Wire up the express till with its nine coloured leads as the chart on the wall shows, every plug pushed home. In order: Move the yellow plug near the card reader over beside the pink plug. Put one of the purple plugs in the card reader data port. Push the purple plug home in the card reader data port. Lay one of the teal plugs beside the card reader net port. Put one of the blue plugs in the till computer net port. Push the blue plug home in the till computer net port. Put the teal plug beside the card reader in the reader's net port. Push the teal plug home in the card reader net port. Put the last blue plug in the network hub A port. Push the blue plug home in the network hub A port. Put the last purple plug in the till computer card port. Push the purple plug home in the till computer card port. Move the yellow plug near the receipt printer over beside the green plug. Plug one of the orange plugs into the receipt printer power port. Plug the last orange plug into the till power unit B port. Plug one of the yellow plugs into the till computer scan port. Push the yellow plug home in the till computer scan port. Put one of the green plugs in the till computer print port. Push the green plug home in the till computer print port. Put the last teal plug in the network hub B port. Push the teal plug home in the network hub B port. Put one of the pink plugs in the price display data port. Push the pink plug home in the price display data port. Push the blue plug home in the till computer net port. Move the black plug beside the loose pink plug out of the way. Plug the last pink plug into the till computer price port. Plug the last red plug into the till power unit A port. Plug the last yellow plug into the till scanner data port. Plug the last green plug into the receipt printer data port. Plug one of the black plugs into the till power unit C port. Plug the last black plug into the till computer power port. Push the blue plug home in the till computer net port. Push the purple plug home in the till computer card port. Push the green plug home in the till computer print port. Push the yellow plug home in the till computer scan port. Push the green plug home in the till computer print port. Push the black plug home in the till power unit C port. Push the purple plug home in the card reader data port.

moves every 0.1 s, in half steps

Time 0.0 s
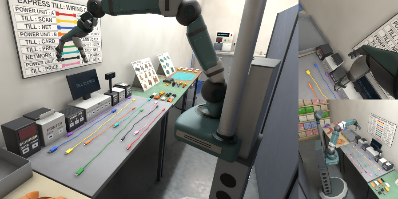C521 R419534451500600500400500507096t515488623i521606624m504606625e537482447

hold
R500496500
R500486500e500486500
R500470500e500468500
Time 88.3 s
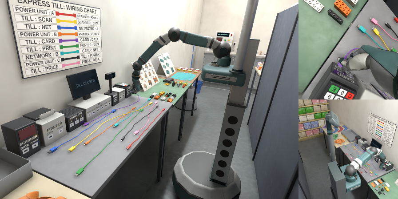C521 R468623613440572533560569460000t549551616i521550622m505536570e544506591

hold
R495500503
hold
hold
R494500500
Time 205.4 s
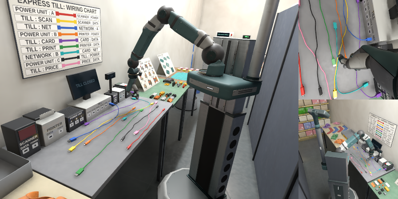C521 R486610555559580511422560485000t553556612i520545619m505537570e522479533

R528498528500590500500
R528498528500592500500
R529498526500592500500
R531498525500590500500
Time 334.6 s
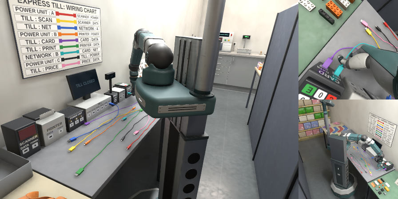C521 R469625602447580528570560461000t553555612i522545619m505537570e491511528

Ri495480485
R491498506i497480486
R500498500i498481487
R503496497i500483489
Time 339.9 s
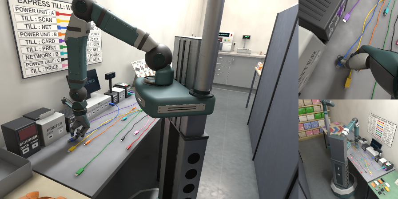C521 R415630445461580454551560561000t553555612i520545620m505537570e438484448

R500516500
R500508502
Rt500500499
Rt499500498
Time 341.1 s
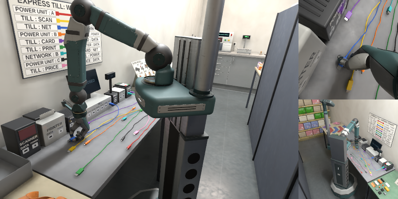C521 R414633445461580454551560561000t553555611i520546620m505537570e436486449

hold
Rt490499503
Rt490497504i501499500
Rt491495504
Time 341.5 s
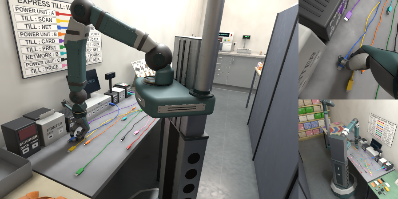C521 R414633445461580454551560561000t550554612i520546620m505537570e436486449

Ri500498499
Rt495498502
Rt495501501
Rt495504500i500500499
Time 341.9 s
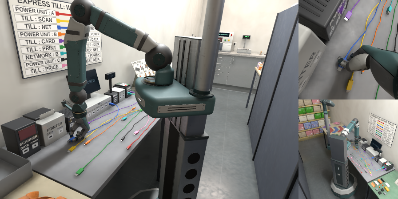C521 R414633445461580454551560561000t550551612i520544619m505537570e436486449

hold
hold
hold
hold
R500498500
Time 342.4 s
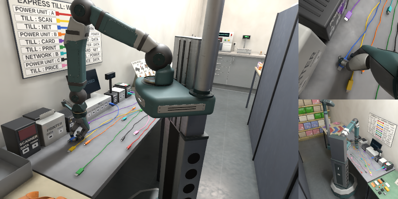C521 R414633445461580454551560561000t550554612i520545619m505537570e436486449

R500488500
R500478500
R500472500
R500474500500498500500
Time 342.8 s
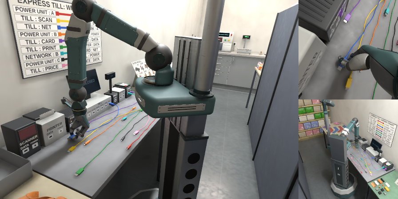C521 R414630445461580454551560561000t550554611i520546619m505537570e438483449

R500484500
hold
hold
hold
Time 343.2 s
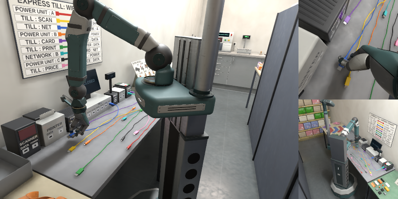C521 R414627445461580454551560561000t550554611i520546619m505537570e440481449

R513480503500506500500
R527458508500512500500
R536444514500516498500
R540438519500518498500
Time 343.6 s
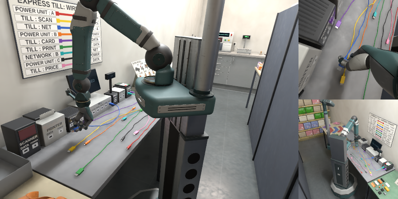C521 R420618447458580457557560556000t550554611i520546619m505537570e445474450

R541444531500520498500
R542458543500524498500
R539474558500526498500
R538484569500526498500
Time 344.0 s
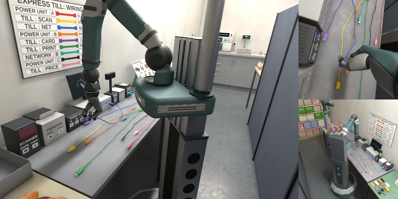C521 R429610458451580466566560545000t550554612i520546619m505537570e454464456

R538490577499528496500
R537492581499530496500
R537492581500530498500
R539492581500532498500
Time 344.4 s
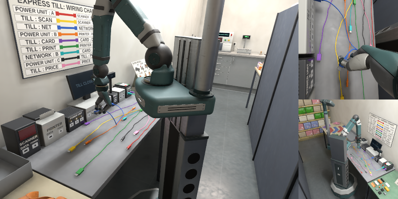C521 R436608474447581475575558532000t550554611i520546619m505537570e460462468

R538492579500532498500
R537492581500530498500
R535492582500530498500
R534494580500530498500
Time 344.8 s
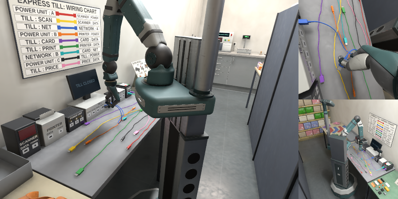C521 R445606494444582488581558511000t550554611i520546619m505537570e468461479

R534496580500530498500
R533498581500528498500
R527500584500528498500
R523504585500526500500
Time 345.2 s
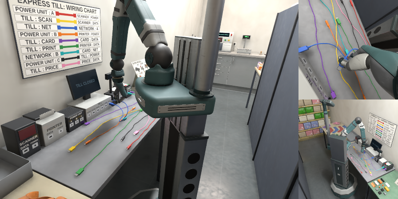C521 R452606513443582499582557493000t550554611i520546619m505537570e475462489

R521508585500524500500
R521510585500524498500
R522508587500524498500
R521508585500524498500
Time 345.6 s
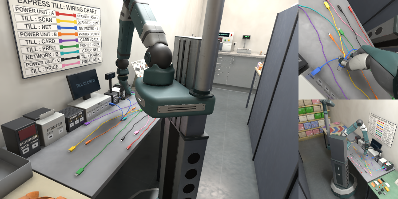C521 R458608532445583509580556478000t550554611i520546619m505537570e480466499

R521508585500524500500
R519508586500524500500
R516510589500522498500
R512512588500522498500
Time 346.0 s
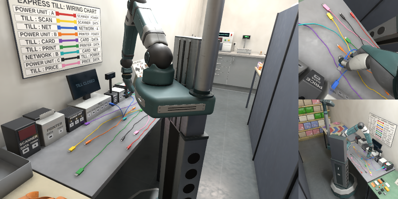C521 R462610551448584517576555464000t550554611i520546619m505537570e484473507

R501516588500518500500
R495518586500516500500
R491520579500514500500
R490520568502510500500
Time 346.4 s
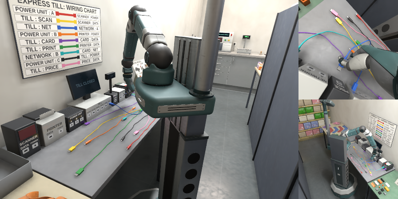C521 R462614569451584522571554455000t550554611i520546619m505537570e485483515

R486526553502506500500
R483532537500506500500
R479536524
R481534513
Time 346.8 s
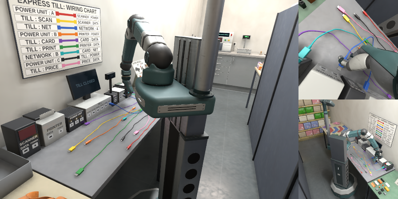C521 R458621577452584524570553453000t550554611i520546619m505537570e483493520

R489522505
hold
hold
hold
R492504500502500500500
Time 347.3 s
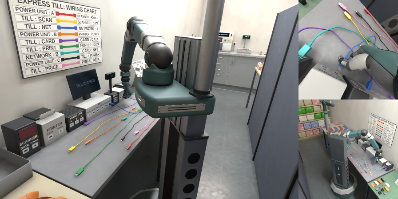C521 R457623577452584524570554453000t550554611i520546619m505537570e482496521

R484508502502498501500
R484506504
R488502503
R492502502
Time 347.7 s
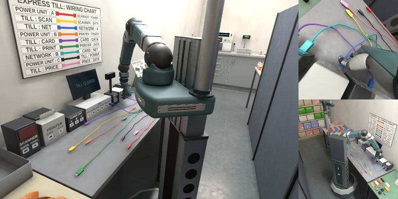C521 R454624578451584525570554454000t550554611i520546619m505537570e480498521

hold
R498500500
R496500499500500500500
hold
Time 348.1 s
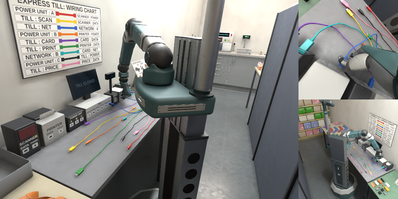C521 R453624578451584525570554454000t550554611i520545619m505537570e480498521

hold
R499500502
R499502504
R497502505
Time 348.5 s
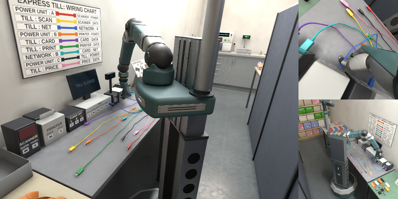C521 R453624578451584525570554454000t550555611i520546619m505537570e480498521

hold
R496500501
hold
hold
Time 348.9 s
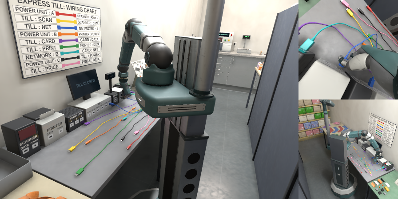C521 R453624578451584525570554454000t550555611i520546619m505537570e480498521

hold
Rt490503501i500499500
Ri500498500
Rt490501502i500496500
R496502501t491500502i500494499
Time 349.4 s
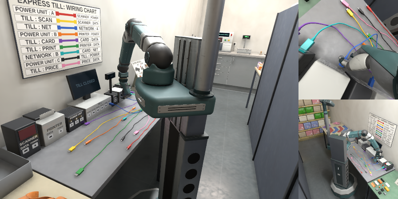C521 R453624578451584525570554454000t549555611i520546620m505537570e480498521

Rt492499503
Rt492498503i499494497
Rt486505502i500502500
Rt486506501i500505501
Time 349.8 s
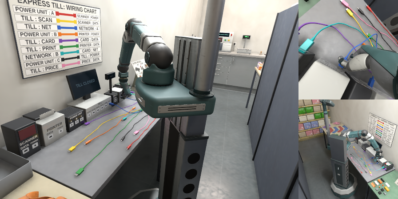C521 R453624578451584525570554454000t549553612i520544620m505537570e480498521

Ri501506501
Rt487502502i501504500
Rt488498503
Rt488494505
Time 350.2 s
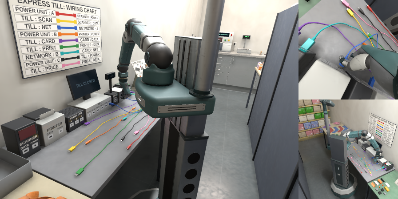C521 R453624579451584525570555454000t548556611i520549620m505537570e480499521

hold
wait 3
R496502499
R494502500
hold
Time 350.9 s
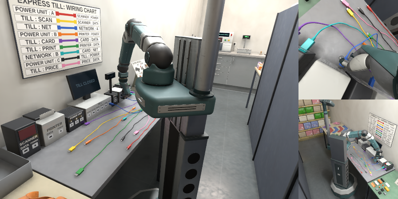C521 R453624579451584525570554454000t548555611i520548620m505537570e480499521

R494500501
hold
R495502503
R493504504
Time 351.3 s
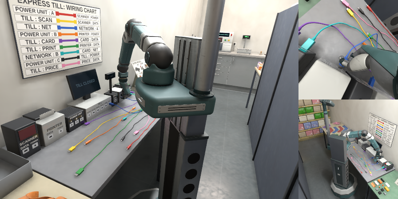C521 R453624579451584525570554454000t548555611i520549620m505537570e480499521

R493504504
hold
R492504502
R490502502
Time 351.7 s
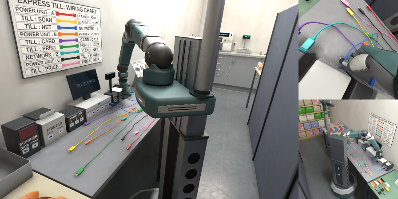C521 R453624579451584525570554454000t548555611i520549620m505537570e480499521

hold
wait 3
R490502502
hold
hold
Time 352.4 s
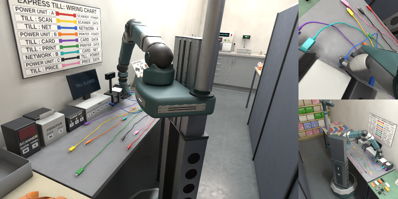C521 R452624579452584525570554454000t548555611i520550620m505537570e479499521

R491502504
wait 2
R491504504
hold
R490504502
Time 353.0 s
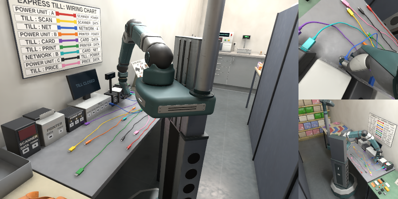C521 R452624579452584525570554454000t547555611i520551620m505537570e479499521

hold
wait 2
Rt487503502i500493498
Rt487504501
Rt487503502i500494499
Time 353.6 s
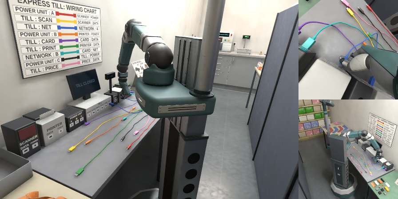C521 R452624579452584525570554454000t547556611i520550621m505537570e479499521

R491502504t487501502i500493498
Rt488499503
Rt487498504
hold
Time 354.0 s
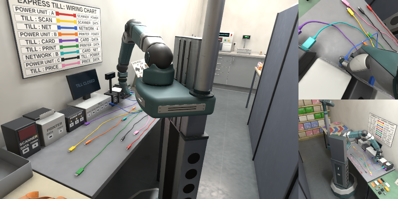C521 R452624579451584525570554454000t547554611i520549621m505537570e479499521

hold
hold
R498500500
R500498500
R500498500
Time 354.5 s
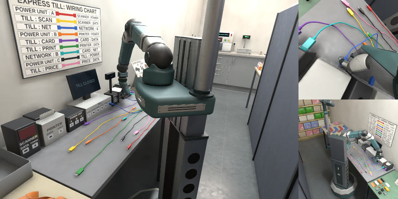C521 R452624579451584525570554454000t547553612i520548621m505537570e479499521

hold
hold
Rt498501501
Rt502501500
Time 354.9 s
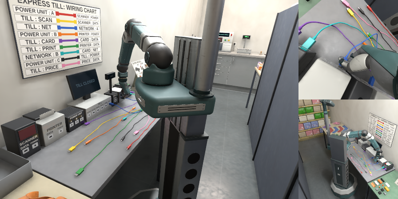C521 R452624579451584525570554454000t549553612i520548621m505537570e479499521

hold
Rt501502499
Rt502502499i500496499
R500500500t502501499
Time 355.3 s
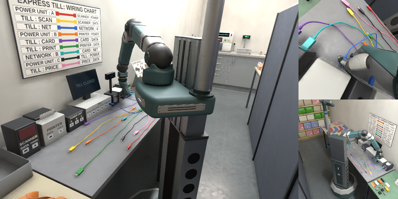C521 R452624579451584525570554454000t552553611i521545620m505537570e479499521

hold
Rt501500500i500498500
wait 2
R501500496t513503493i500497499
R501500489t510502495i500496499
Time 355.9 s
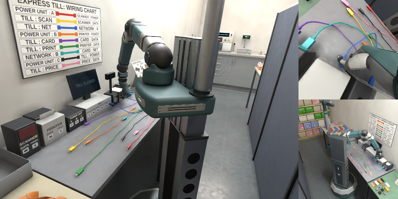C521 R452624578451584525570554454000t556554610i521543620m505537570e479499521

R513500486504500501500t507502496
R524502488507500504500i499498499
R532504488509500504500t499500501
R531504490509500504500
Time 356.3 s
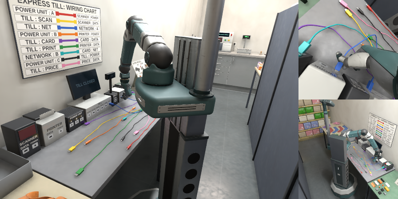C521 R456624576449581529569558457000t563556606i520540619m505537570e482495520

R527502493507500502500
R525500500504500501500
hold
R504502501500500500500
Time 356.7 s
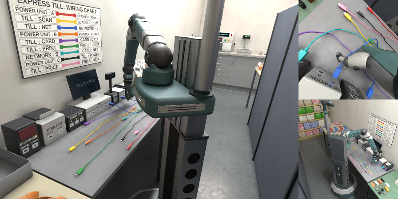C521 R461624576448580531568561459000t563555607i520540619m505537570e484493520

hold
hold
Rt494500504i500505501
Rt490500505i500506501
